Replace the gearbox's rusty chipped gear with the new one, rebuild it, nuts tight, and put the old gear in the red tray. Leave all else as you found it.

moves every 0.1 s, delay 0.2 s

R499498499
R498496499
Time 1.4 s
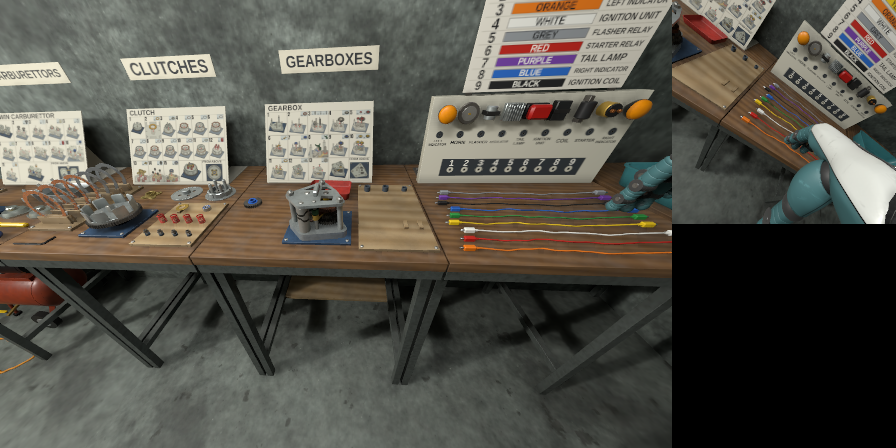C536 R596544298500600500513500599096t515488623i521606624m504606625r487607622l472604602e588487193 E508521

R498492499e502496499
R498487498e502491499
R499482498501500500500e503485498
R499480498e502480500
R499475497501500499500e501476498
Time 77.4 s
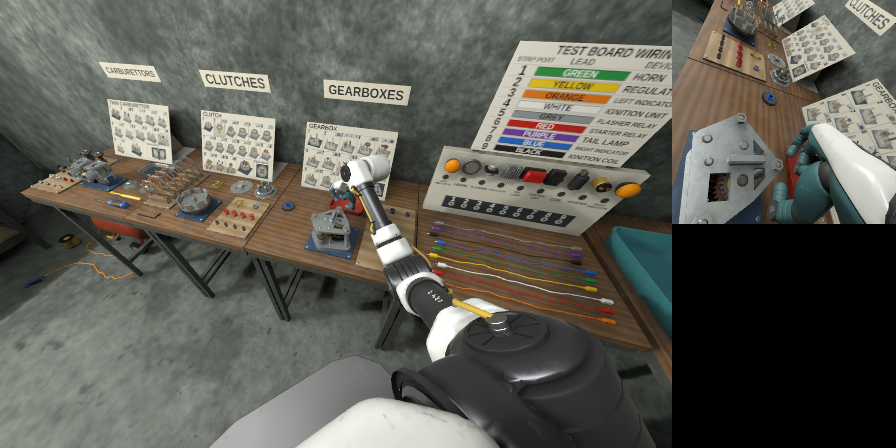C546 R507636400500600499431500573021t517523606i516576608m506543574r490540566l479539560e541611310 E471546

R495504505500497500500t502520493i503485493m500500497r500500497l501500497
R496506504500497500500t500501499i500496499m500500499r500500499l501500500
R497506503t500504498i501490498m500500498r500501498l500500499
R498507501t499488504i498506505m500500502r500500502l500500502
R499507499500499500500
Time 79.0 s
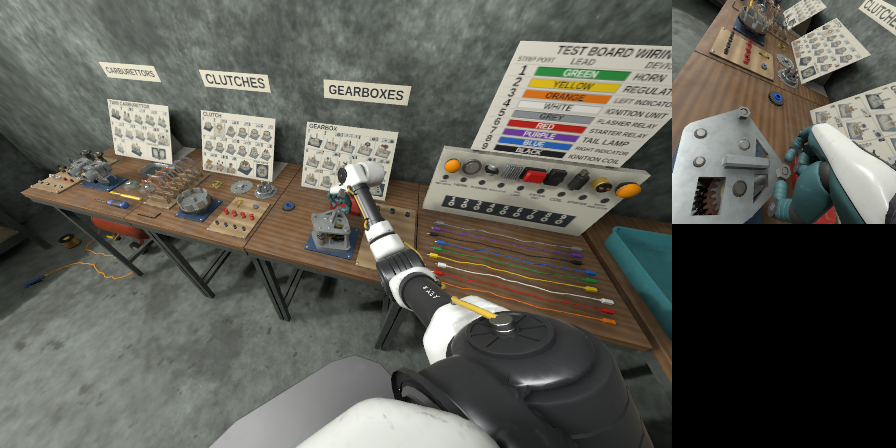C546 R504643403500600500427500568010t517529606i517565608m506543574r490540566l479539560e538609311 E471546

Ri501495500
Rt500502500i500495500
Rt500499500i500499499
Rt500502499i500497498m500500499r500500499l500500499
Rt500506497i501493496m500500497r500500497l500500497
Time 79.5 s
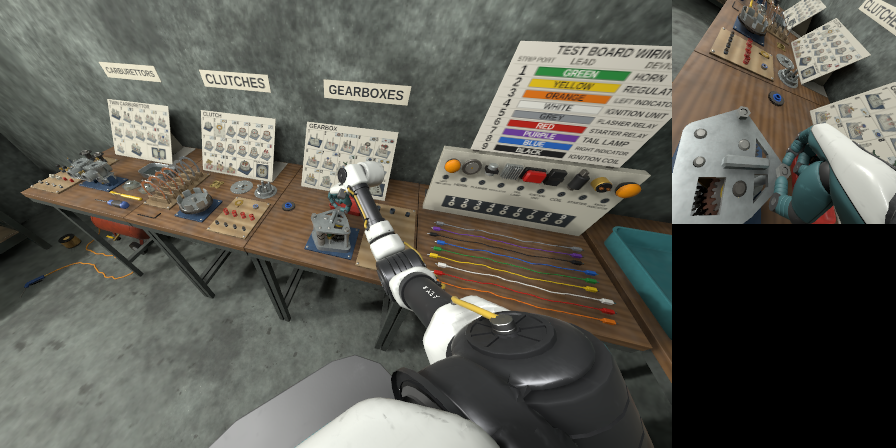C546 R504643403500600500427500568007t518530606i518560608m506543574r490540566l479539560e538609311 E471546

Rt501509496i502491495l501500497
R500497498m500500497r500500497
R500495498t501509496i502489495m500500497r500500497l501501497
R499494498500498500500m500500497
R499495499500491500500m500500497r500500497
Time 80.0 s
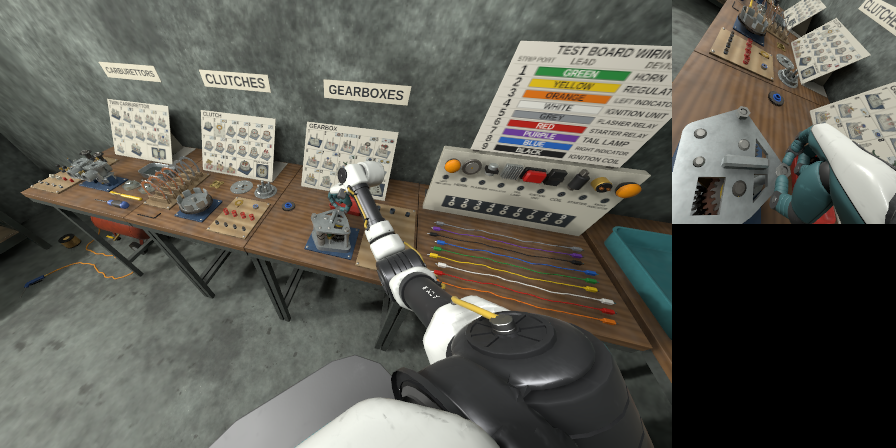C546 R505643403500600500427500568004t518532606i518560608m506543570r490540562l479539556e538609311 E471546

R499496499501482500500t500508496m500500497r500500497l500500498
R499497499501473500500
R499497499500467500500m500500497r500501497l500500498
R499494499500470500500
R499488498
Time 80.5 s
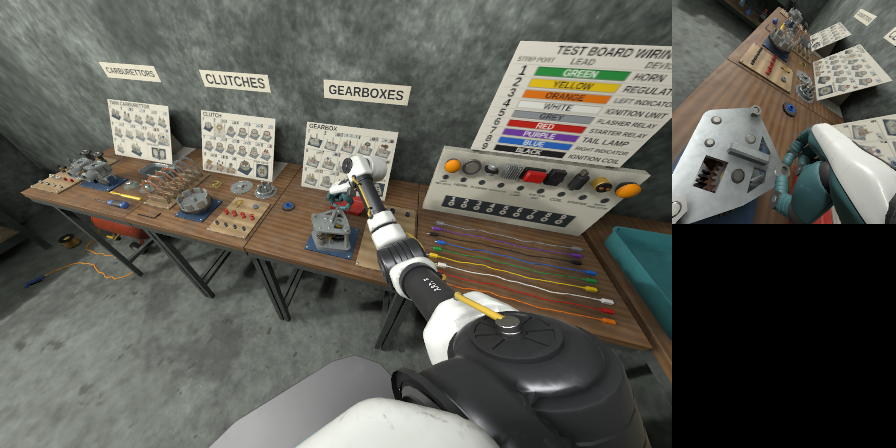C546 R504642403500600500407500537004t518532606i518560609m507543566r490540558l479540553e537601318 E471546

R501484498500499500500m500501498r499501499l500501499
R504484498500507500500
R508489498500511500500
R512494498500513500500m500501499r500502499l500501499
R517497498500516500500
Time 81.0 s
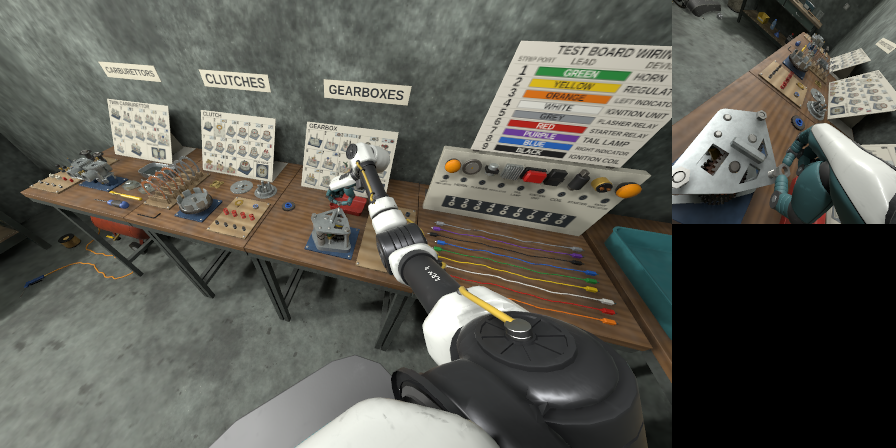C546 R506636403500600500406500535005t518532606i518560609m507544563r490541556l478541551e538599320 E471546

R521498498500518500500
R522499498500519500500
R522498498500519500500
R522498497500519500500
R522498498501519500500
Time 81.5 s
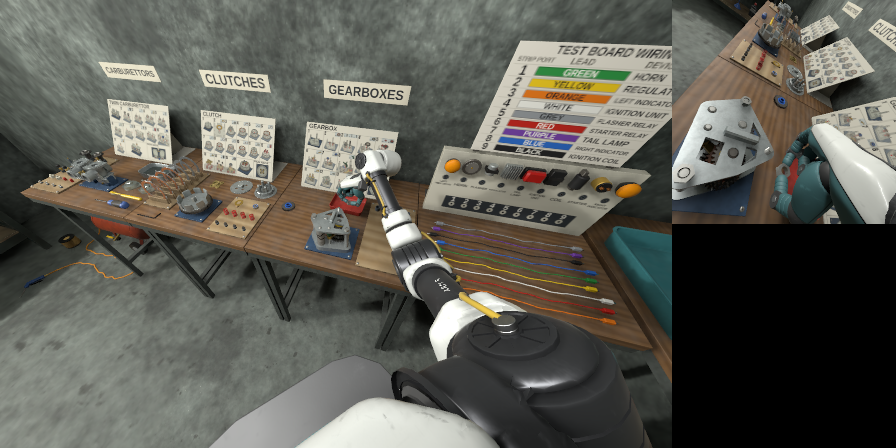C546 R517636403500600500422500563005t518532606i518560609m507545562r490543556l478542551e548606314 E471546

R522498498500519500500
R522498498500519500500
R522499498500519500500
R522502499500519499500
R521510501500519499500
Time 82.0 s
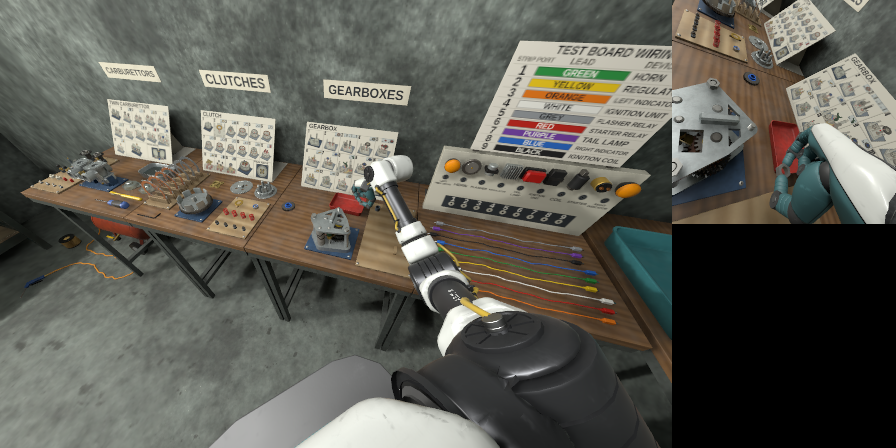C546 R529637403500600500448500586005t518532606i518560609m507545562r490543556l478542551e557610308 E471546

R518525505500519500500
R516538508500517500500
R513546510500515499500
R510548510501512499500
R506544508501509500500
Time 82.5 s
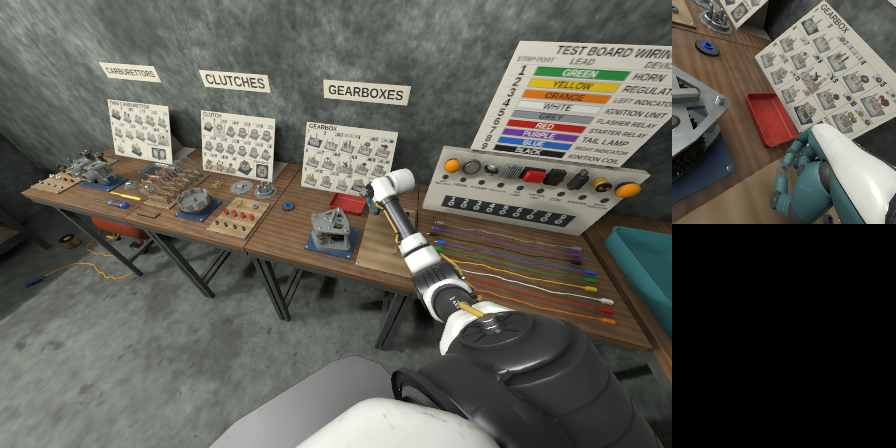C546 R538654407500600499477501597005t518532606i518560609m507545562r490543556l478542551e556613305 E471546

R504537504501506500500
R501528501501503499500
R499518499
R499508499
hold
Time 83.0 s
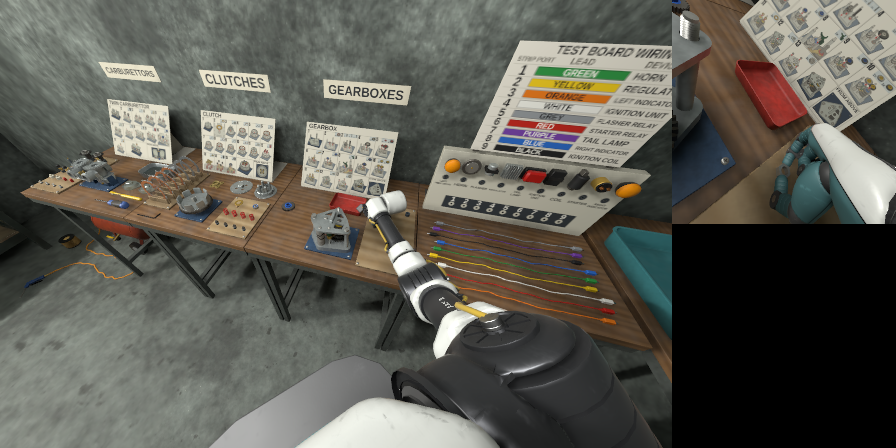C546 R540670409500600500484500599005t518532606i518560609m507545562r490543556l478542551e549614305 E471546

hold
hold
Rt499505498i501493497
Rt500501500i500499500
R500497498t500498500i500502500
R500495498t501495502i500504500
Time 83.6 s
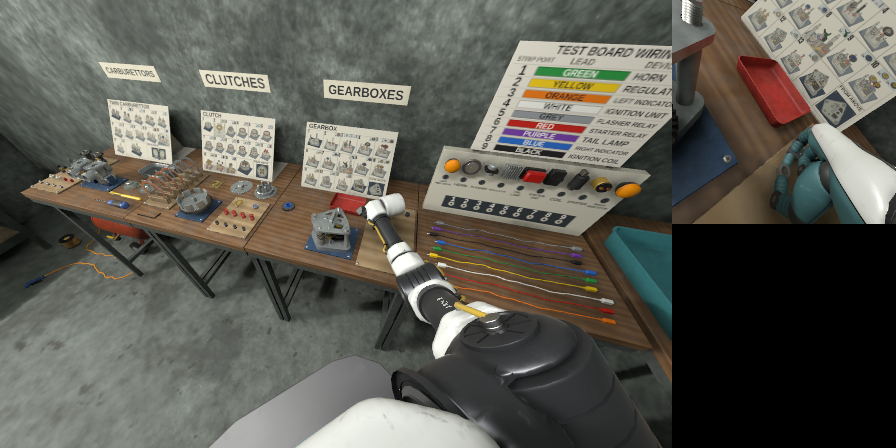C546 R540670409500600500484500599006t518532607i518560609m507545562r490543556l478542551e549614305 E471546

R500486499t500492500i499509499m500499502r500499501l500499501
R499476499t499492500i499508499m500499506r500499502
R500469499t499497499i499505499r500498506l500499504
R500465498t499501499m500500506r500499504l501497505
R499457499m500500506r500499507l501499506
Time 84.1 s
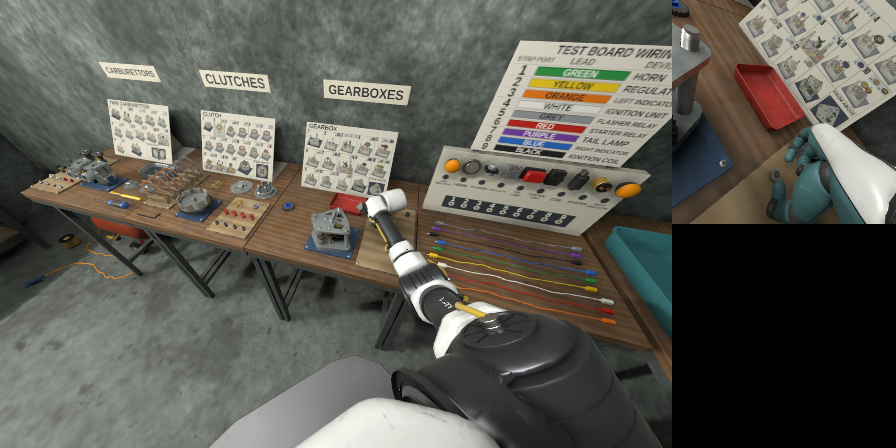C546 R540663409501600500484500599018t518523607i517569608m507544567r490542558l478541552e551614305 E471546

R497451498
R488449496m500500504r500499504l500501503
R477455492500499500500r500500502l500500502
R462470488500497500500
R451486485499496500500
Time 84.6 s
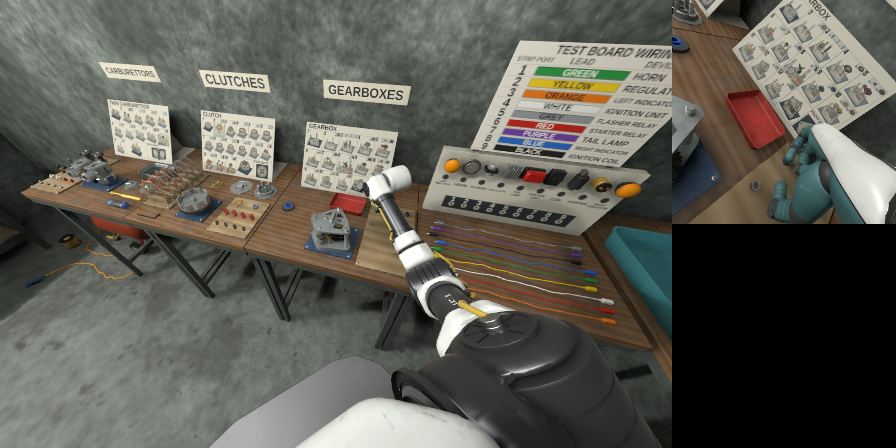C546 R533638407500600501483499599016t517526606i517569608m507544574r490540566l478539559e553612307 E471546

R445496484499496500500
R444498484500496500500
R445500483500496500500
R446499483500496500500
R447499484500496500500
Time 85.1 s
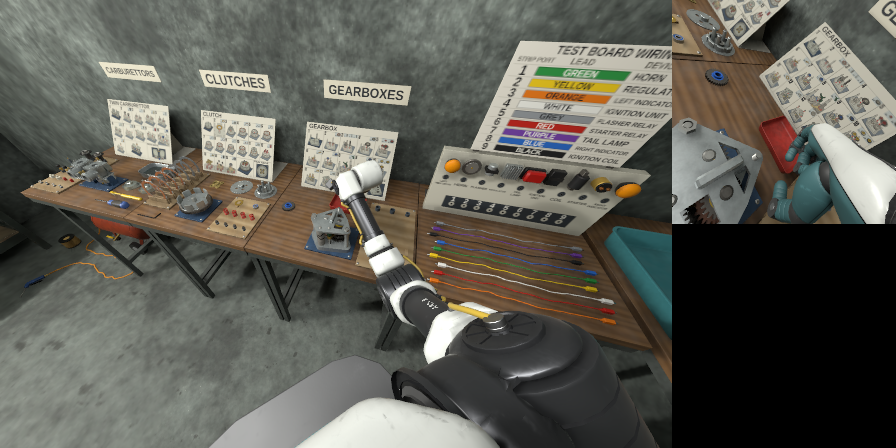C546 R506637399500600500476500597016t517526606i517569608m507544574r490541566l478539559e534616304 E471546

R448500484500496500500
R455502486500496500500
R464506489
R480512494
R492515496
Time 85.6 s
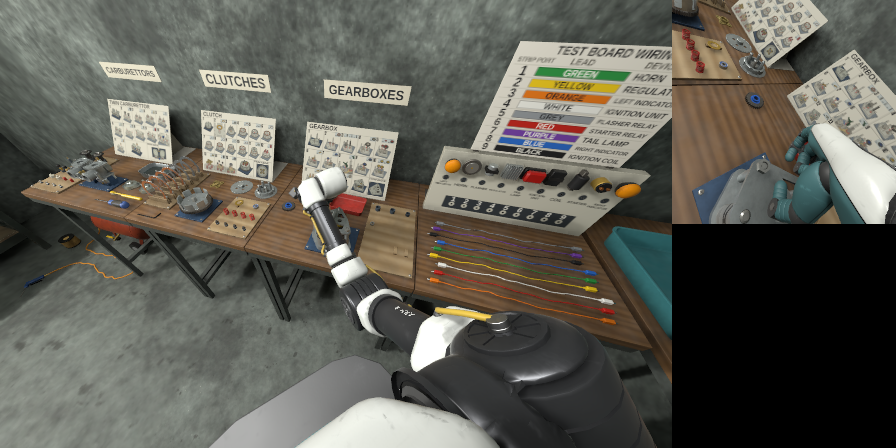C546 R485639394501600500471500596016t517526606i517569608m507544574r490541566l478539559e515616299 E471546

R499510498
hold
hold
R500498498500499500500
hold
hold
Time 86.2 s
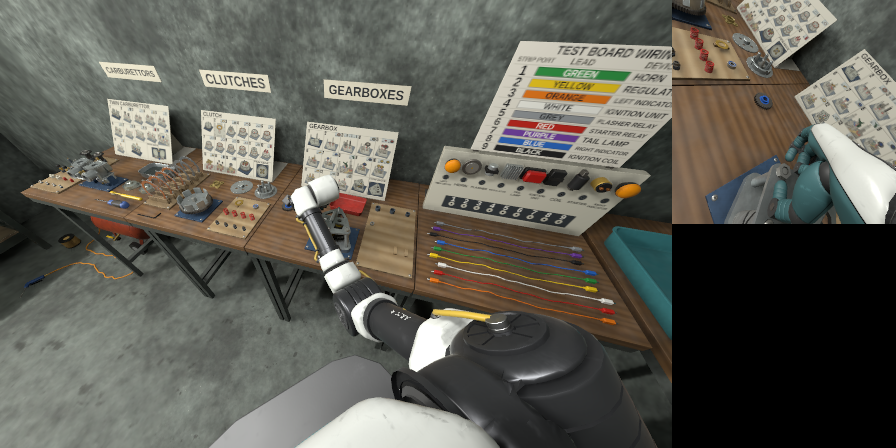C546 R482643393500600500471500596016t517526606i517569608m507544574r490541566l478539559e514617297 E471546

Rt501504500i501495500
hold
Rt500504500i500495500
Ri500495500
Ri501495500
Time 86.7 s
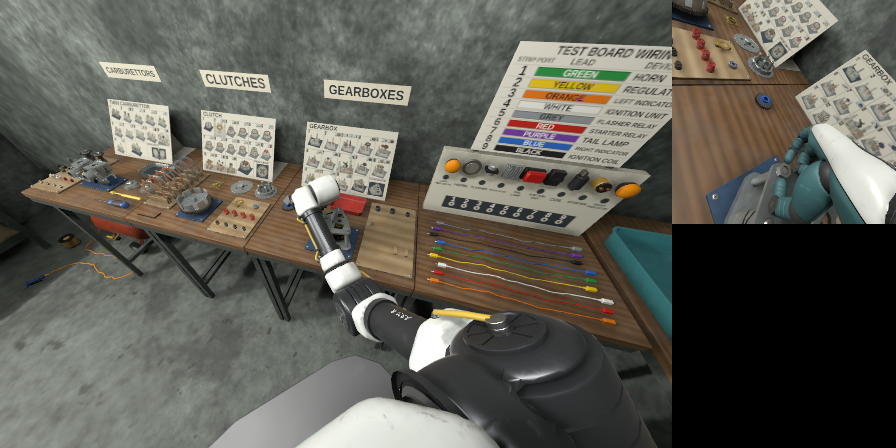C546 R483643393500600500470500595010t518529606i518564608m507544574r490541566l478539559e514617297 E471546

Rt500497500i501495500
Ri501495500
Rt500502499i500497498m500500499
Rt501507498i501495497m500500497r500500497l501500498
Rt501510497i501492495
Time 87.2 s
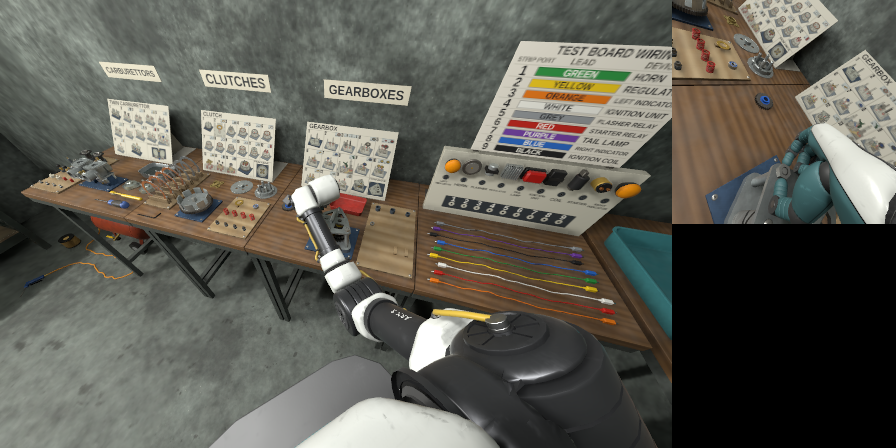C546 R483643393500600500470500595007t517529606i518560608m507544574r490541566l478539559e514617297 E471546

Rm500500497r500500497l501501497
Rt501509497i502490495m500500497r500500497
R499497499m500500497r500500497l501500498
R499495498t500508496m500500497r500500497l500500498
R499494499500496500500m500500497r500500497l500500498
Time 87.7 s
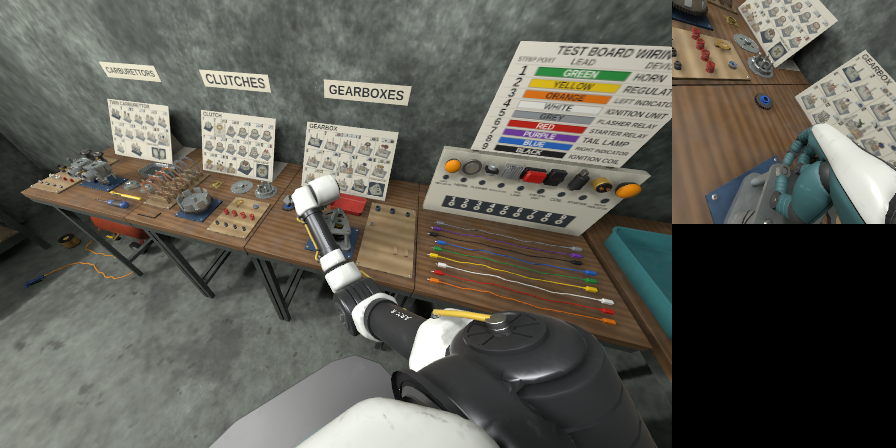C546 R483643393500600500470500595005t518532606i519560608m507544569r490540561l479540556e514617298 E471546

R499494499501487500500
R499495499501474500500m500500497r500501497l500501498
R498495499500461500500
R499493499500464501500m500500497l500501498
R500488500
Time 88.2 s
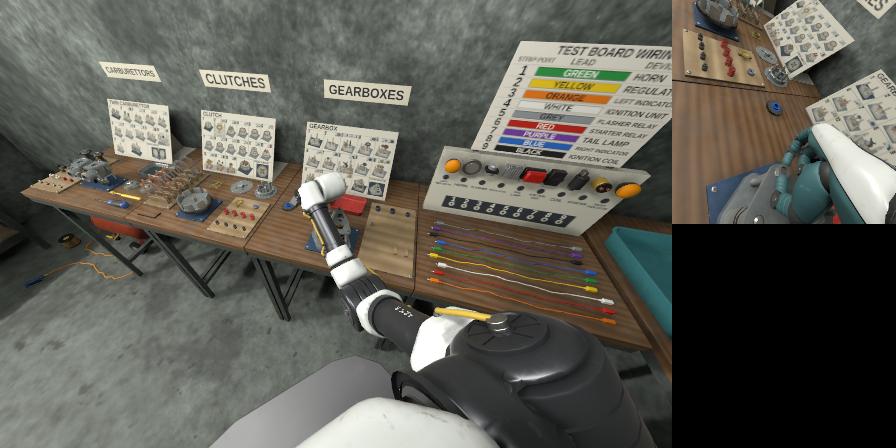C546 R482642393501600500440500580005t518533606i519560609m507544565r490541558l479541553e520615302 E471546

R503485498500499500500m500501498r499501499l500501498
R508485497500508500500
R519490496500511500500
R532495496500514500500
R543498495499516500500
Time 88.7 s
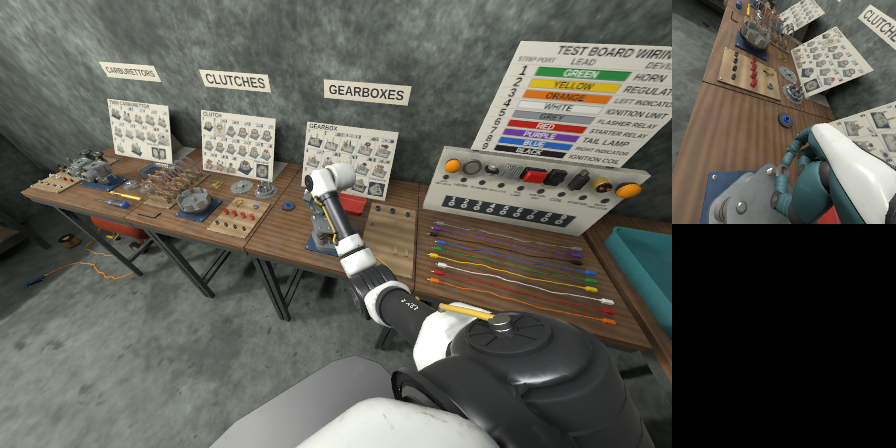C546 R488636393500600501436500577005t518532606i519560609m507545562r490542556l478542551e524615304 E471546

R550499494499518500500
R553498494500519500500
R553498494500519500500
R552500495500518500500
R552504496500518500500
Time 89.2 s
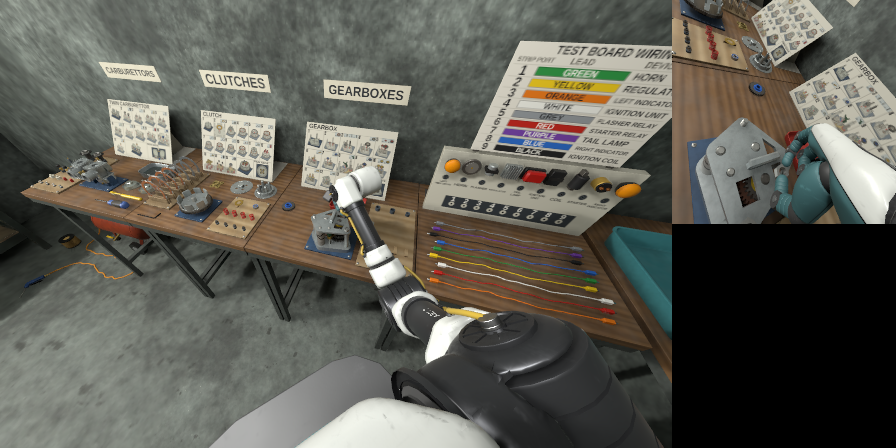C546 R511636391500600500462500592005t518532606i519560609m507545562r490542556l478542551e544620299 E471546

R546514499500516499500
R536529505500511499500
R525541511500506500500
R516546514
R510545512
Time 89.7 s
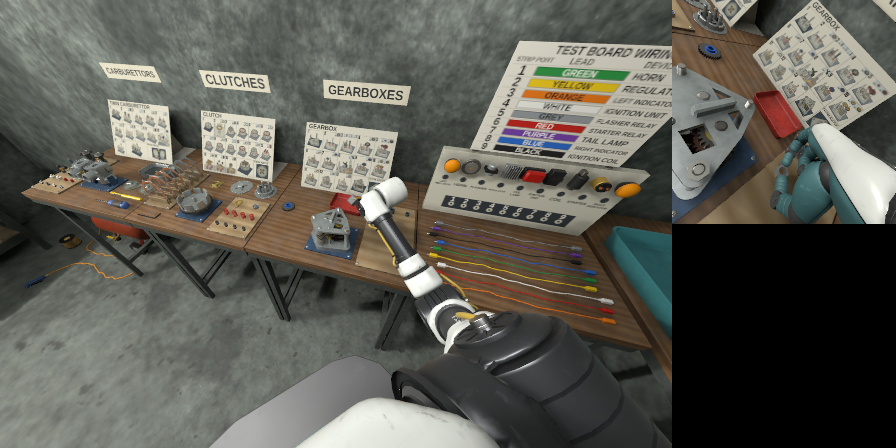C546 R533648393499600500484500599005t518532606i519560609m507545562r490542556l478542551e560620295 E471546

R505542509
R503534505
R501526502
R499516500
hold
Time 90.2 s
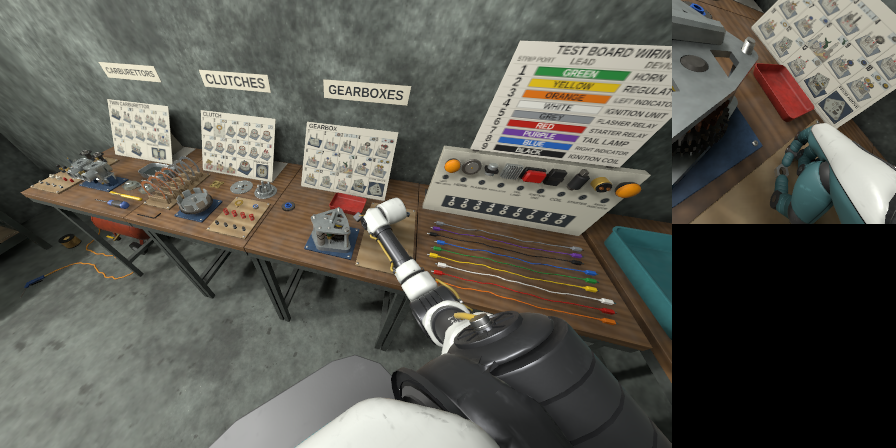C546 R536669397499600500484500599005t518532606i519560609m507545562r490542556l478542551e556621294 E471546

hold
R499501498500500499500t501505498i501492496r500501500
R499500498t500502499i500497498
Rt500499500i500501500r500499500
R499498498t500496500i500503500r500499500
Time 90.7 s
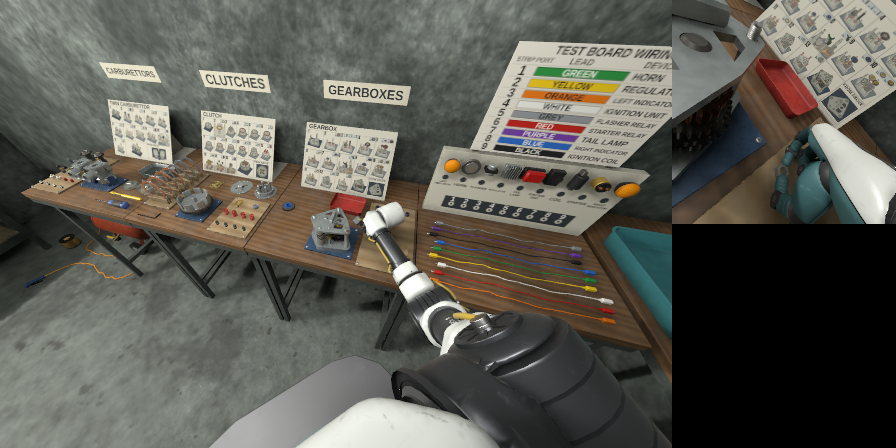C546 R536670397500600501484499599005t518533606i519560609m507545562r490543556l478542550e555621294 E471546

R499489498t500494500i500505500
R499479499t499491502i499509499m500499505r500499504l500498504
R499471499t499496500i498506499m500498507l500499503
R500466499m500499508r500499507l501498506
R500459499m500500506l501499502
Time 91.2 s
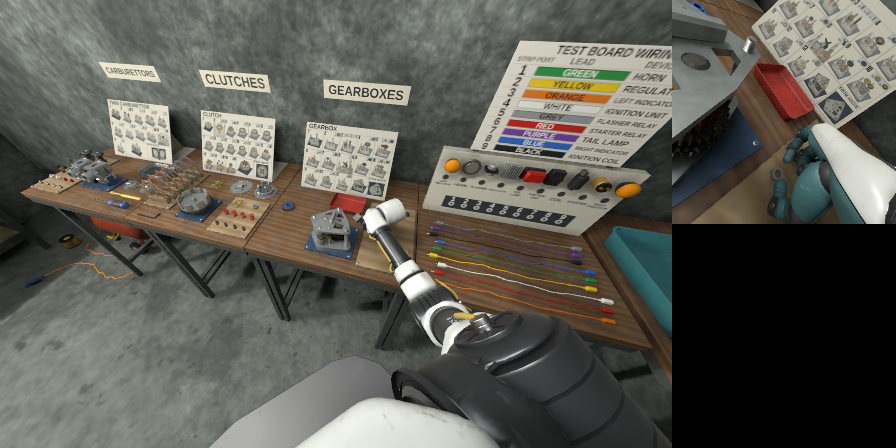C546 R536661397500600500484500599017t517524607i518569608m507544568r490541560l478541553e557621294 E471546

R498453498m500500505r500500504l500500502
R493450494500498500500r500500502l500500502
R486454487499496500500r500500502
R474467478499493500500
R464483470500491500500r500500501l500500502
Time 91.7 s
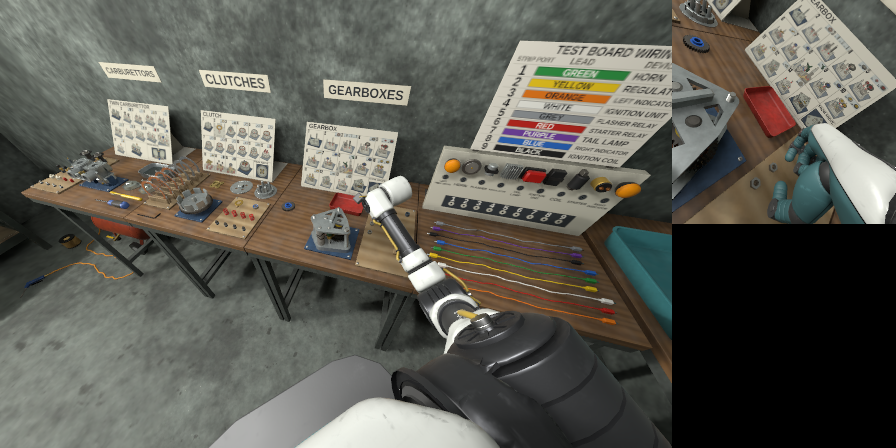C546 R532639394500600500481500598016t517525606i517569608m507543574r490540565l478540558e561617298 E471546

R460495465500489500500
R460500465500489500500
R466504471499491500500l501499501
R474508478499493500500
R485512487
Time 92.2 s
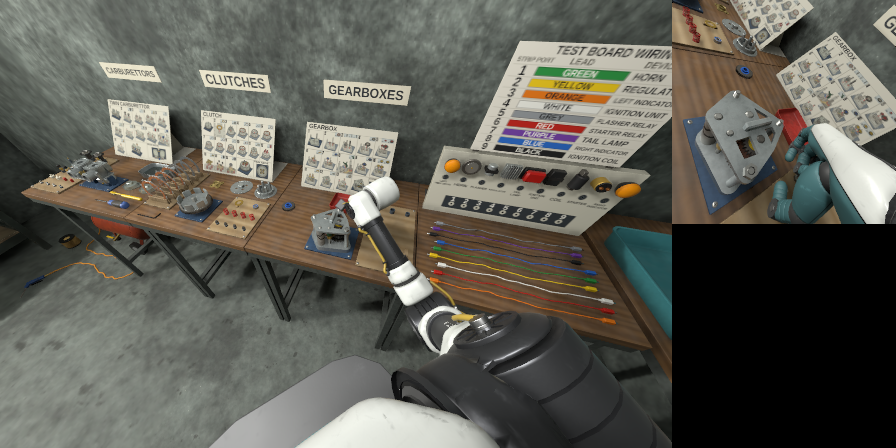C546 R515638379500600501466500594016t517525606i517569608m507543574r490540566l478539559e551624290 E471546

R494514495500498500500
R499510499
hold
hold
hold
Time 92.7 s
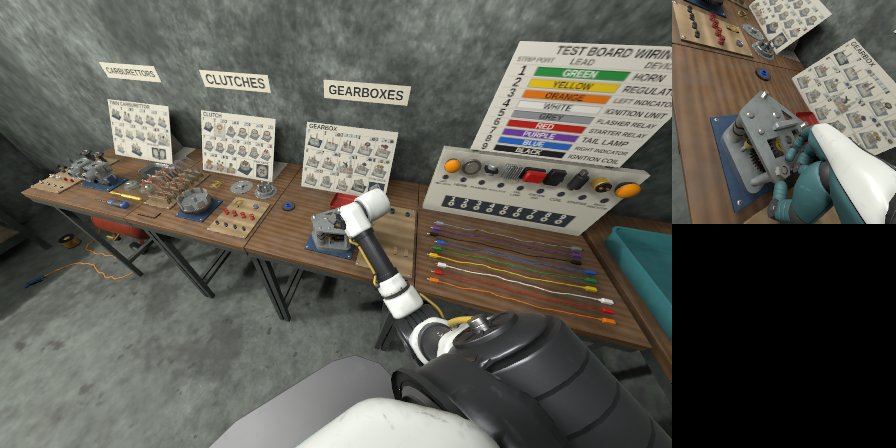C546 R512643376500600500462500592016t517525606i517569608m507543574r490540566l479539560e548627286 E471546

hold
hold
R498498499
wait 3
Rt501505500i501495500
hold
Ri500495500
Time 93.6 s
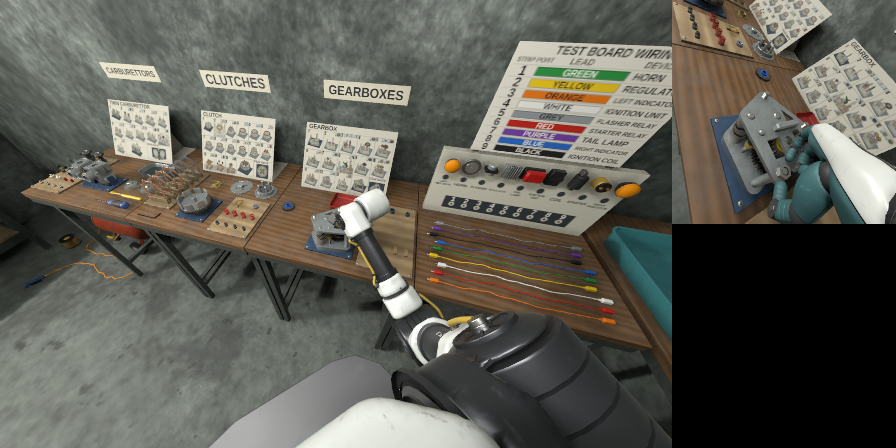C546 R511643376500600500462500592016t517525606i517569608m507543574r490540566l479539560e548627286 E471546

Ri500495500
Ri501495500
Rt500497500i501495500
Rt499496500i500495500
Rt500501500i500498499
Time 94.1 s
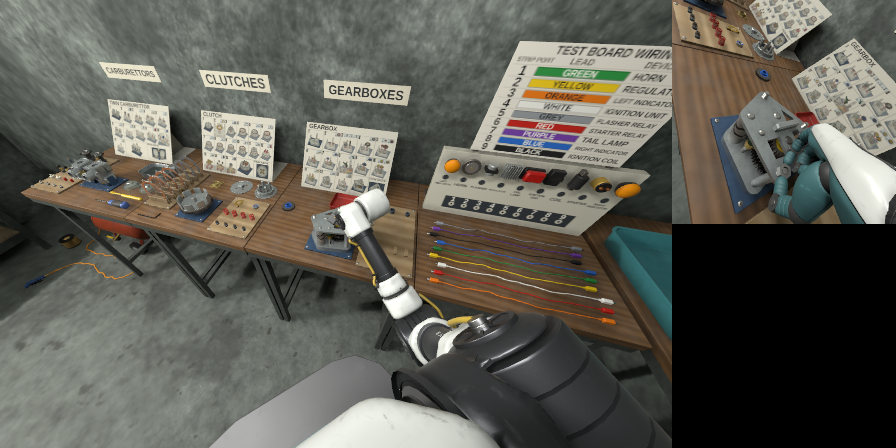C546 R511643376500600500462500592007t518530606i518561608m507543574r490540566l479539560e548627286 E471546

Rt500507498i501495497m500500498r500500498l500501498
Rt501511497i502493495m500500497r500500497l501500497
Rm500500497
Rt501509496i502490495m500500497r500500497l501500497
R499497499i501490495m500500497r500500497
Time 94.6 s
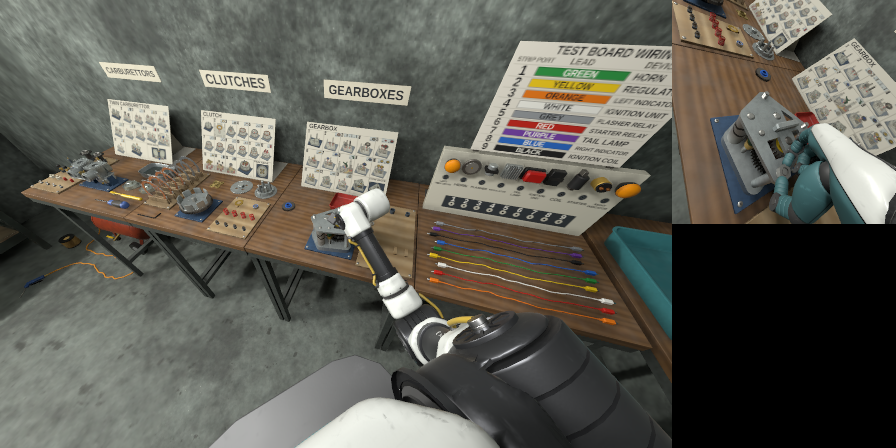C546 R511643376500600500462500592005t518531606i519559608m507543572r490540564l479539558e548627286 E471546

R499495499m500500497l500500498
R499495499500495500500m500500497r500500497l500500498
R499496499500487500500
R499497500500475500500t500508496m500500497r500501497l500501498
R499498500500461500500
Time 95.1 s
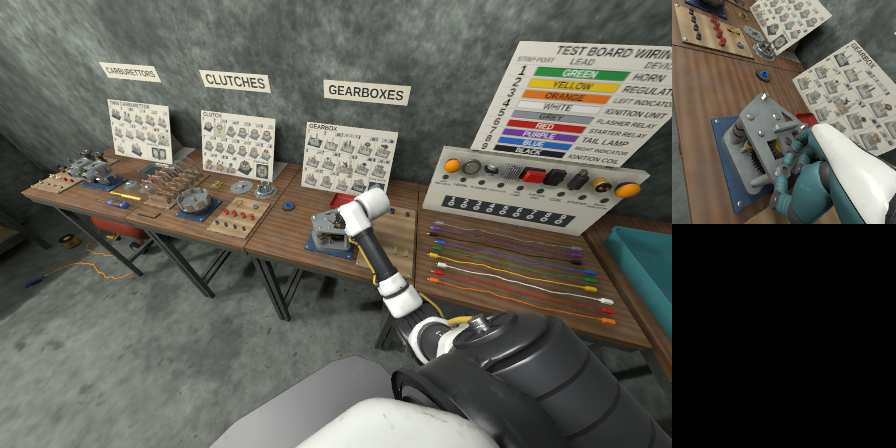C546 R511642376500600500457500590005t518532606i518560608m507543567r490540560l479539554e550626288 E471546

R499493500500464501500
R500487500500483501500m500501498r500501498l500501498
R500484499500500500500
R502486498500508500500
R505490499500512500500i502489494m500501499r499502499l500501499
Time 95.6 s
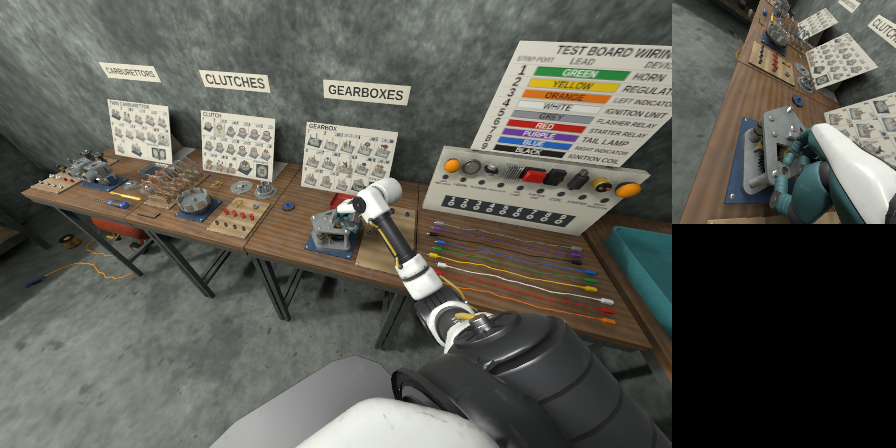C546 R511639376500600500422500563005t518532607i518560608m507544564r490541557l478541552e559620294 E471546

R511495501500515500500
R514498501500517500500
R516498501500519500500
R516498502500520500500
R516498502500520500500
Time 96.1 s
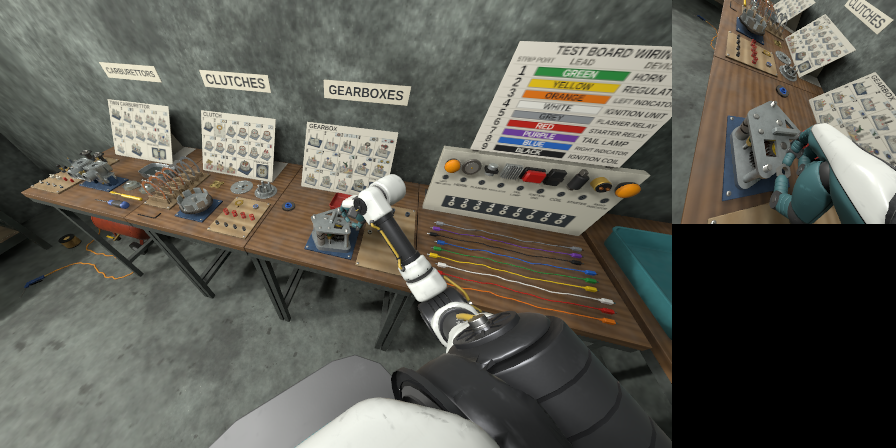C546 R516637377500600500440500580005t518532607i518560608m507545563r490543556l478542550e562620292 E471546

R516499501500520500500
R516500501500520499500
R517509504500518499500
R517525508500515500500
R516541510500510500500
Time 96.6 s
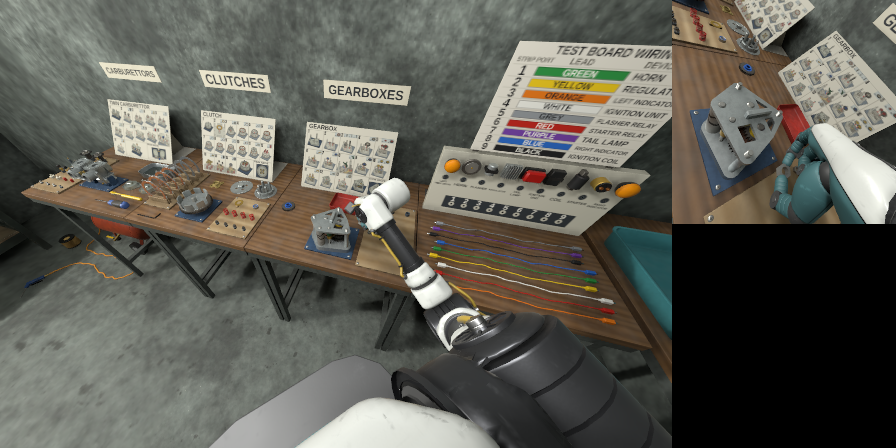C546 R525637379500600500473500596005t518532607i518560608m507545563r490543556l478542550e563622289 E471546

R513550511
R509549510501501499500
R506545508
R503537504
R501528501
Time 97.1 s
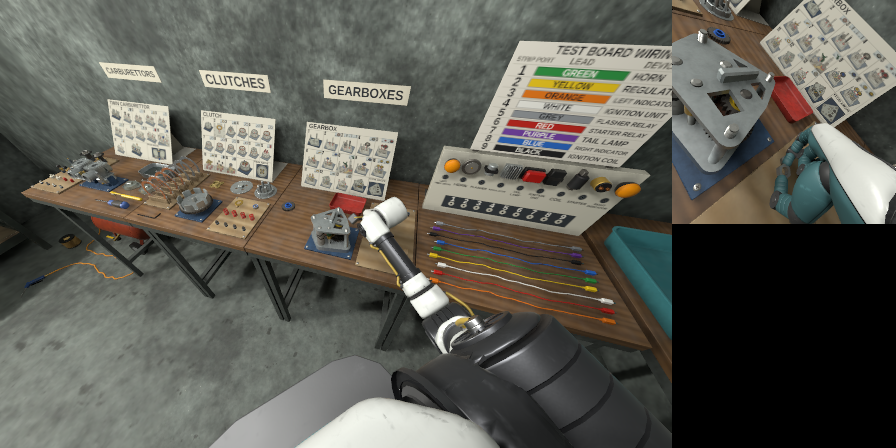C546 R532659384500600499485501599005t518532607i518560608m507545563r490543556l478542550e561625285 E471546

R500517500
R499507499
hold
R499499499
hold
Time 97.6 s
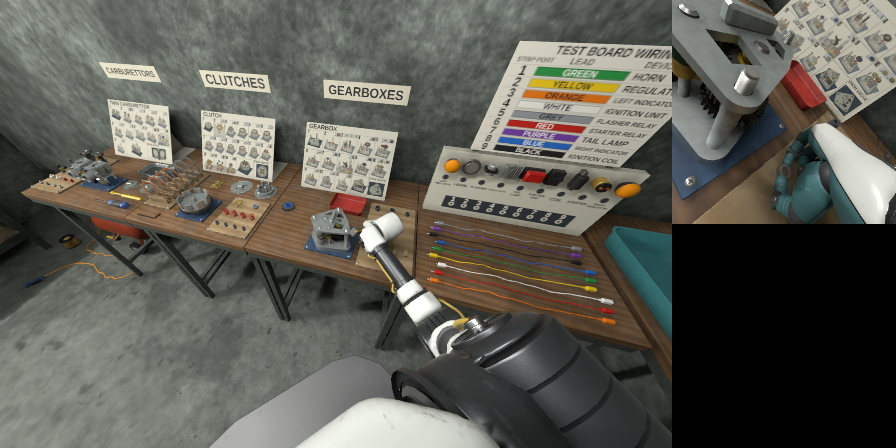C546 R533670385500600500484500599005t518532607i518560608m507545563r490543556l478542550e558626284 E471546

Rt499506497i501492496
Rt500502499i501497499
R500498499t500499500i500501500
R500497499t500496500i499503500
R499496500t500494500i499505500
R499490500t499492501i499508499m500499505r500498504l500498504
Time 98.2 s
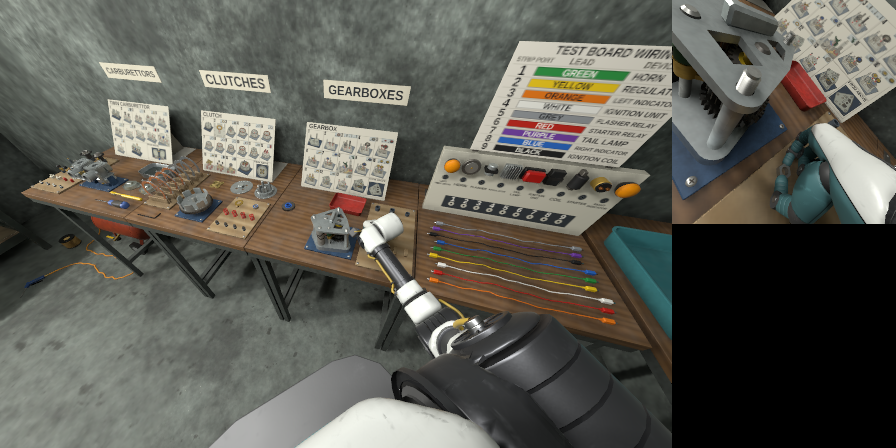C546 R533670385500600500484500599007t518531607i518561609m507545563r490543556l478542550e559626284 E471546

R499482499t499497500i499506499m500498507r500499504l500499503
R500475499i500503500m500499508r500498507l501498506
R499473499t500502499m499500506r500500504l501499503
R499476499i500499500m499500505r500500504l500500502
R499482499r500500502l500500502
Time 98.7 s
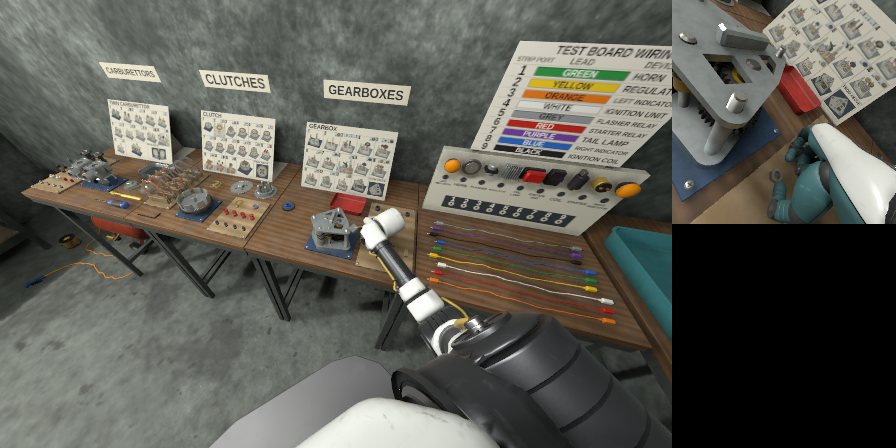C546 R533663385500600500484500599016t517525607i517568608m507544570r490541561l478540555e561624285 E471546

R499490499m500500502r500500502
Rr500500502
Rl501500502
Rr500499501
R500498499
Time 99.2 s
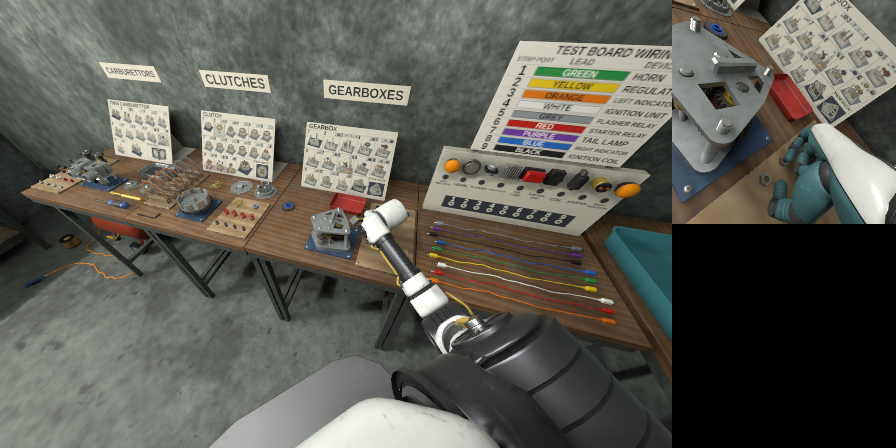C546 R533657385500600500484500599014t517526606i517568608m506544574r490540566l479539559e562624286 E471546

Rt500499501i500501502m500500501
Rt501494509i499509511m500501512
Rt500481517i501522517m499510532
Rt499469516i505532514m499539547
Rt500469508i504525506m500559538
Rt499480501i506512500m501547519
Rt498490498i504505498m501528502
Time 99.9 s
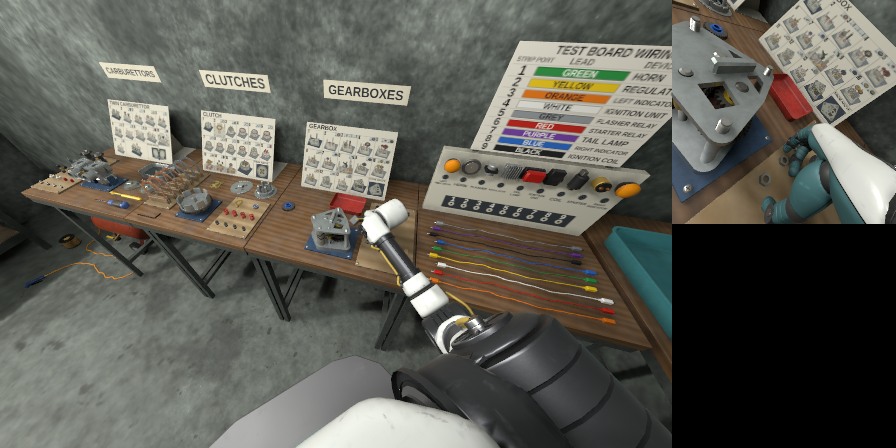C546 R533657385500600500484500599076t517497625i520600626m505576623r490540566l479539559e562624286 E471546

Rm501511499
Ri501503499
hold
hold
hold
R499497500t500502501i500498501m500499500
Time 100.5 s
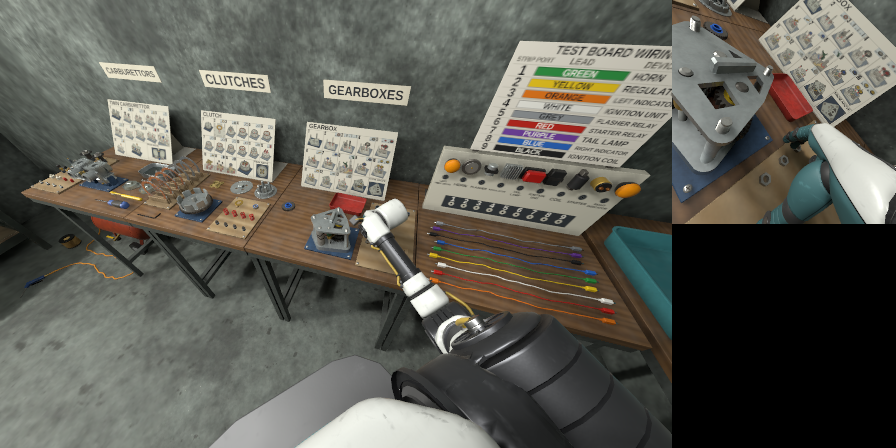C546 R533657385500600500484500599096t515487623i524606624m506606625r490540566l479539559e562624286 E471546

R499488500500499500500t500518502i500485501m500488500
R499477499500496500500
R499465499500494500500i500488500m500488500
R499456499500492500500t500509499i500490499m500488500
R497450500500490500500t500512500i500488500m500488500
R494451500500488500500t500514500i500488500m500488500
